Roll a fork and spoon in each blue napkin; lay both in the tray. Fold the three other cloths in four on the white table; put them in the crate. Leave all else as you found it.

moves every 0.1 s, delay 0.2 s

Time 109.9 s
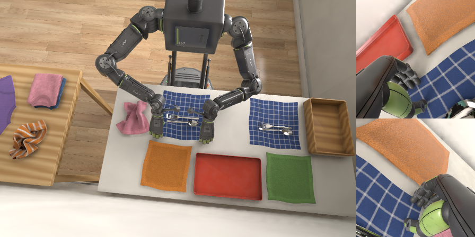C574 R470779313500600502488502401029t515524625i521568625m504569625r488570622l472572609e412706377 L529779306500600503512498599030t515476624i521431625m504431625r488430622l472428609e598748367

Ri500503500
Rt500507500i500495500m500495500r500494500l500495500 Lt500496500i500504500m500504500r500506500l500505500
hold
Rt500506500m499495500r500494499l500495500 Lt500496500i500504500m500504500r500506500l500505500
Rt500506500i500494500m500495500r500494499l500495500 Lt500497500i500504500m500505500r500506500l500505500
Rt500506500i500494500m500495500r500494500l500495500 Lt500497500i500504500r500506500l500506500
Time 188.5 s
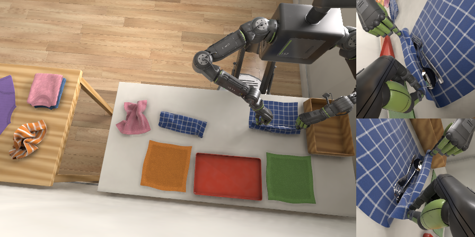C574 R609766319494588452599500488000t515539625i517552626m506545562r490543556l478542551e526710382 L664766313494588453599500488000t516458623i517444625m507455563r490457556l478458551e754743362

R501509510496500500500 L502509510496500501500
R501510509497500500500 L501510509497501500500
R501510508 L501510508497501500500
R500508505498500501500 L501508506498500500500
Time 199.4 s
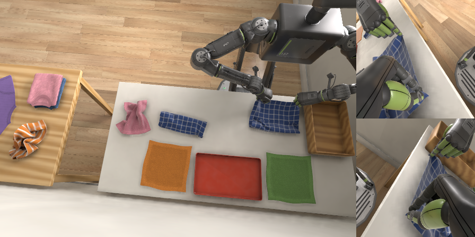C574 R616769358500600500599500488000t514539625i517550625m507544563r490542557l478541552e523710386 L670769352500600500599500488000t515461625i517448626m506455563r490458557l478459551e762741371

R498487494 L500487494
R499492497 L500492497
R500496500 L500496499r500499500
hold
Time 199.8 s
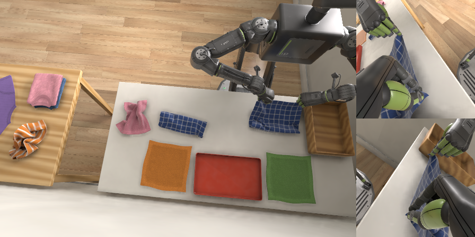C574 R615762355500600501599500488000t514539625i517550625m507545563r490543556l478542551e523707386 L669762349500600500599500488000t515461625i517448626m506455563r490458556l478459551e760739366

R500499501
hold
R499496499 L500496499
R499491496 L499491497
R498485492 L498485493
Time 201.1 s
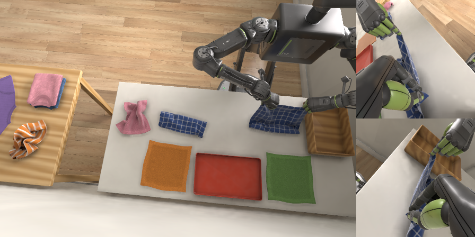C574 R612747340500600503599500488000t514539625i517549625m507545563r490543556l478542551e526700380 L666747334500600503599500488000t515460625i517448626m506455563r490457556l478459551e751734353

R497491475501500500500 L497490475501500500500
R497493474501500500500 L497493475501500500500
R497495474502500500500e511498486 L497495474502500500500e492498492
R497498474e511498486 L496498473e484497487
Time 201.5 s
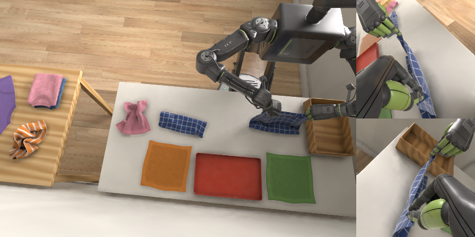C574 R611744330500600505599501488000t514539625i517549625m507545563r490543556l478542551e529700376 L665743324500600505599500488000t515460625i517448626m506455563r490457556l478459551e746732348

R497500473501500500500e512499486 L496500473501500499500
R496502473 L497502474
R496503474 L497503474500500500500
R497506475500500500500 L497505475500500500500
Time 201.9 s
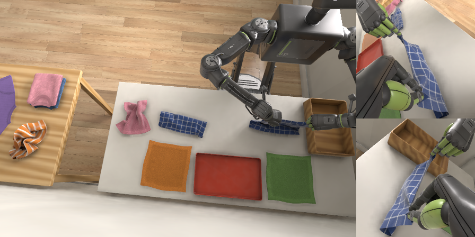C574 R609744317500600508599501488000t514539625i517549625m507545563r490543556l478542551e535700368 L663744311501600508599500488000t515460625i517448626m506455563r490457556l478459551e738731341

R498509475501500500500 L497509475501500500500
R498511476501500500500 L498511476
R497513477501500500500 L498513477501500500500
R497515479 L498515479
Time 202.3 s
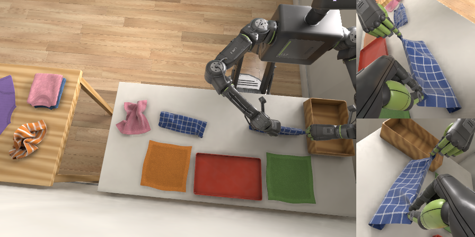C574 R607747307501600509599501488000t514539625i517549625m507545563r490543556l478542551e539702364 L661747301501600510599500488000t515460625i517448626m506455563r490457556l478459551e733730339

R498516480500500500500e516508488 L498517480
R499519482500500500500e517506487 L498518482500500499500
R499520483501500500500 L499520484501500499500
R498523486 L499522486
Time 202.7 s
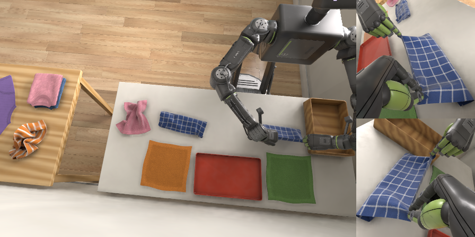C574 R606753298501599511599500488000t514539625i517549625m507545563r490543556l478542551e545705358 L660753291501599511599500488000t515460625i517448626m506455563r490457556l478459551e727729337

R498522487 L499522487500500500500
R499524490501500500500 L499524490501500500500
R500524492 L499525492
R500522494 L500522494
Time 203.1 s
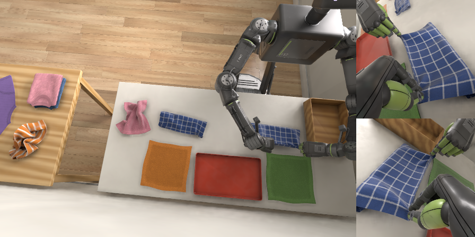C574 R605764291501599512599500489000t514539625i517549625m507545563r490543556l478542551e552710354 L659764285502599512599500488000t515460625i517448626m506455563r490457556l478459551e721730335

R499517497 L500516497500500500500
R500509499 L500509499
R500503501
R500499501500500500500
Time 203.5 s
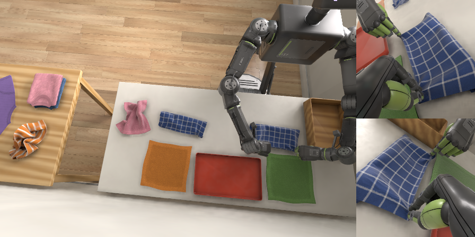C574 R605773289501599514599500489000t514539625i517549625m507545563r490543556l478542551e557715352 L659773282502599514599500488000t515460625i517448626m506455563r490457556l478459551e717732335

hold
L501499501
hold
hold
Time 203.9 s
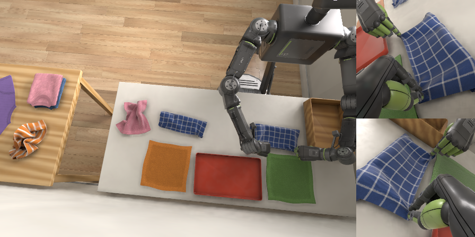C574 R605773288501599514599500489000t514539625i517549625m507545563r490543556l478542551e557716352 L659773282502599513599500488000t515460625i517448626m506455563r490457556l478459551e716732335

L501498501
hold
hold
hold
hold
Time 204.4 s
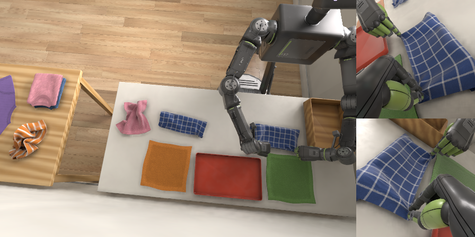C574 R605773288501599514599500489000t514539625i517549625m507545563r490543556l478542551e557716352 L659773282502599513599500488000t515460625i517448626m506455563r490457556l478459551e717732335

R501501502498500500500 L500501502498500500500
R501503502496500500500 L500503503496500501500
R500506503494501500500 L501506503494500501500
R499507503492501501500 L501508503492500501500
R500507504493500501500e490501507 L500507503493500501500
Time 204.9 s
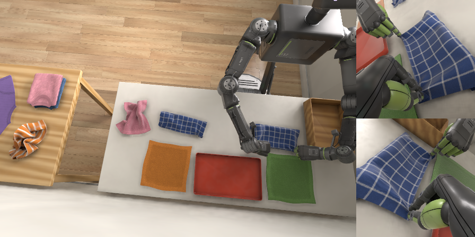C574 R605774288501600510599500489000t514539625i517549625m507545563r490543556l478542551e556716352 L659774282501600510599500488000t515460625i517448626m506455563r490457556l478459551e718733336

R500505503495500500500e494500504 L500504503495499501500
L500501502
L501501501499500500500
hold
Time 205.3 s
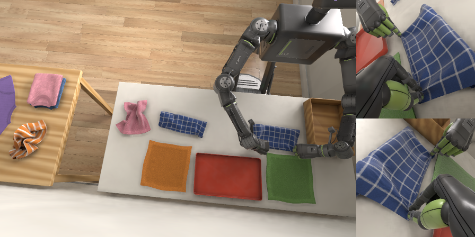C574 R605777289500600501599500488000t514539625i517549625m507545563r490543556l478542551e551717356 L659777283499600501599501489000t515460625i517448626m506455563r490457556l478459551e723737339

R501499501499500500500 L500499501
hold
R500499502
hold
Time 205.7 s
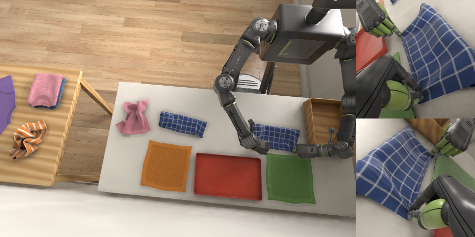C574 R605777289501600500599499488000t514539625i517549625m507545563r490543556l478542551e551717356 L659777283499600500599501488000t515460625i517448626m506455563r490457556l478459551e723737339

hold
R500499501t505533484i506470483 Lt505468484i507532482
R499499501t503520491i503484492m500499503r500499502l500500501 Lt503481491i504518491m500501503r500501502l500500501
Rt502499498i500506499m500499506r500498506l501498505 Lt501503498i500496498m500501506r500502507l501502505
Rt501486499i497520501m500498508l501497506 Lt500515500i498481501m500502509r500502508
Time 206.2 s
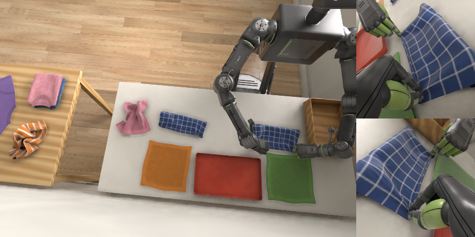C574 R605777289501600500599499488000t514539625i517549625m507545563r490543556l478542551e551717356 L659777283499600500599501488000t515460625i516448626m506455563r490457556l478459551e723737339

Rt502484500i497521500m500499508l501498506 Lt501518501i499482500m500500504l501502506
Rt501486501m500500503r500500502 Li499486500m500501504r500501503
Rt500495501i499505500m500500502r500500502 Lt500505500i500497499m500500502r500500502l500500502
R500498501i500499500m500501502l500500502 Ll500500501
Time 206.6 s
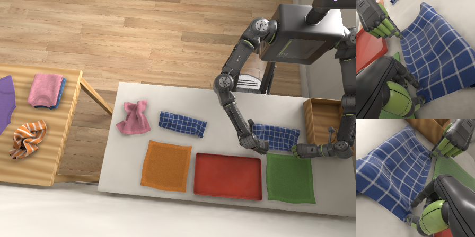C574 R605777289501600500599499488010t515529624i515565626m507543571r490541562l479539557e551717356 L659777283500600500599501488011t515471624i515433626m506457571r490459564l479461557e723737339

R501494501t500501500i500498500r500500502 L501495501t500499500m500499502r500500501l500500501
R501489501r500500502 L501490501
R500483503500502500500 L501483502499499500500
R499479505500505500500 L502478504499496500500
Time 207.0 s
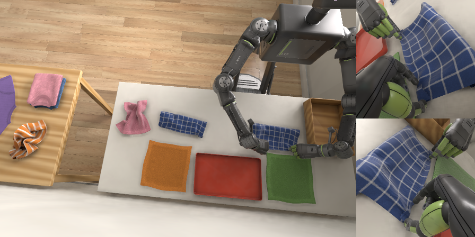C574 R605777289501600500599499488018t515524625i515570625m507543574r490541564l478539560e551716356 L659777283500600500599500488018t515476624i515430625m506457573r490459566l479461559e723737339

R498476508500509501500 L503476508500491500500e515495503
R499478511500511501500 L503479511500489501500e518497505
R500486508500507500500 L502487508500492501500
hold
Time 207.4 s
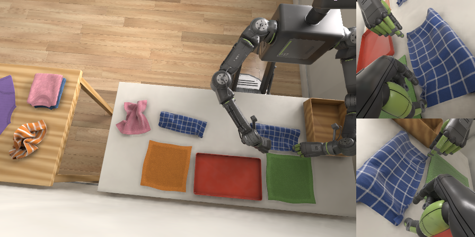C574 R604769291500600500598500481017t515524624i515569625m507544574r490541565l478539560e546712358 L660769284500600500600500495018t515476624i515430625m506456574r490460566l479461560e727735339

hold
hold
R500499501
L500498502
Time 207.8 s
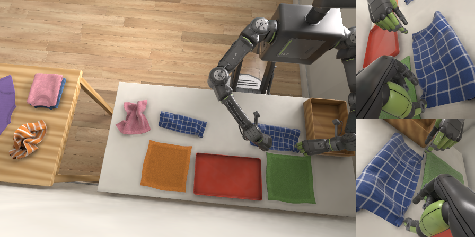C574 R604766292500600500597500475017t515524624i515569625m507544574r490541565l478539560e544710360 L660766286499600500600501502018t515476624i515430625m506456574r490460566l479461560e730735340

R500498502 L500498502
R500498502500501500500 L500498502
hold
R500499501500500500500
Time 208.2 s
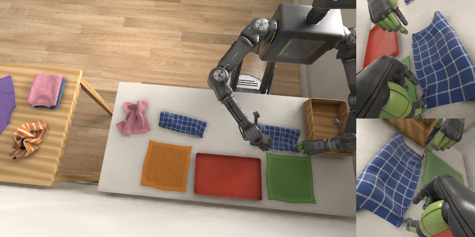C574 R604766293500600500597500475017t515524624i515569625m507544574r490541565l478539560e543710360 L660765286499600500600501502018t515476624i515430625m506456574r490460566l479461560e730735340

hold
hold
Le502494498
Le507486496
Le509481495
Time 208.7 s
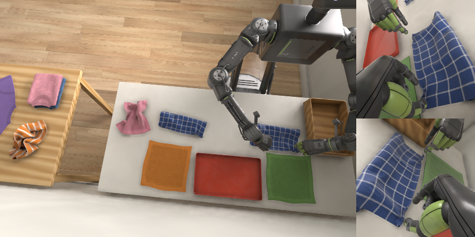C574 R604766293500600500597500474017t515524624i515569625m507544574r490541565l478539560e543710360 L660765286499600500600501502018t515476624i515430625m506456574r490460566l479461560e730735340

Le509479495
Le508477495
Le507477495
Le505477495
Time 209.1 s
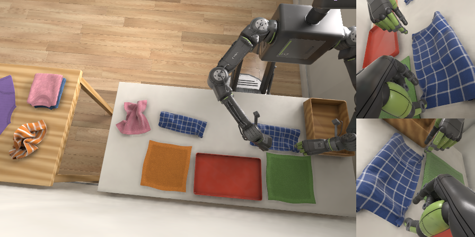C574 R604766293500600500597500474017t515524624i515569625m507544574r490541565l478539560e543710360 L660765286499600500600501502018t515476624i515430625m506456574r490460566l479461560e735725338

Le504478496
Le502478496
Le501478496
hold
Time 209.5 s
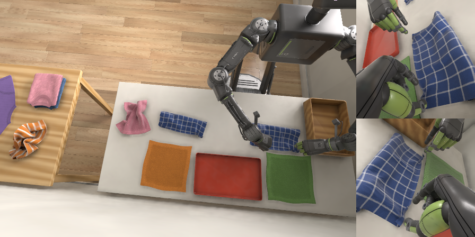C574 R604766293500600500597500474017t515524624i515569625m507544574r490541565l478539560e543710360 L660765286499600500600501502018t515476624i515430625m506456574r490460566l479461560e738715337

hold
hold
hold
R500499503500504500500t500489500i500511500 L500499503500497500500t500512500i500489500
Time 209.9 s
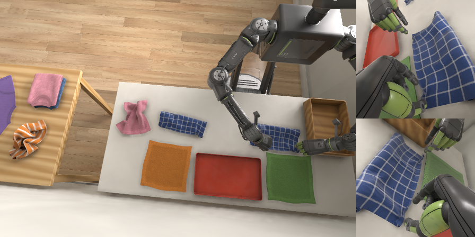C574 R604766293500600500597500474017t515524624i515569625m507544574r490541565l478539560e543710360 L660765286499600500600501502018t515476624i515430625m506456574r490460566l479461560e738712336

R500499506500508500500t500482500i500518500 L501499505500493500500t500518500i500483500
R501498509500512499500 L502498508501488500500
R501498511501515499500e488492510 L502498509501485501500e513494507
R500499512501517499500e488490510 L501498510500484501500e513491507
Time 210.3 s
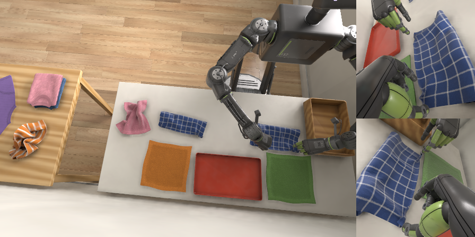C574 R604766294500600500594500467037t515512625i515583625m507544575r490541565l478539560e542710362 L660765287499600500600501509037t515489625i515417625m506456574r490460566l479461560e740712337

R500499511501517499500 L502498510500484501500
R500499512501518499500 L502498510501483501500
R501498511501518499500 L501499510501483501500
R501498511501517499500 L501498510501484501500
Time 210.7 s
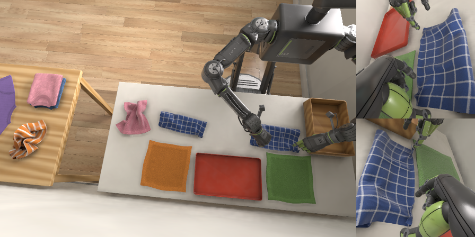C574 R605765299502600502583499444044t515506624i515587625m507544575r490541565l478539560e536706367 L661765291498600501595502533044t515493624i515413625m506456574r490460566l479461560e746708340

R501498511501517499500 L502498511501484501500
R501499512501517499500 L502499511501483501500
R500499512501518499500 L501499510501483501500e506495504
R500498512501517500500e497497503 L501498510501484501500e504497503
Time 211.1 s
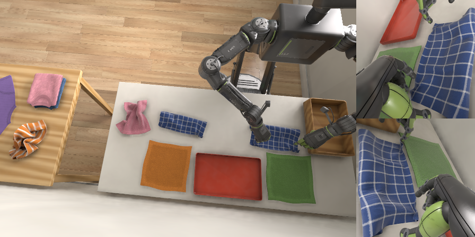C574 R605765304505600502564498423044t515506624i515587625m507544575r490541565l478539560e532703371 L662765296496600502582502557044t515493624i515413625m506456574r490460566l479461560e751706344

R501498512501517500500e498497503 L501498510501483501500e504500503
R501498511501518499500e498500502 L502498510501483501500e502501502
R501499511501518499500e499503501 L502499510501483501500e501501501
R501499511501518499500 L501499510501483501500
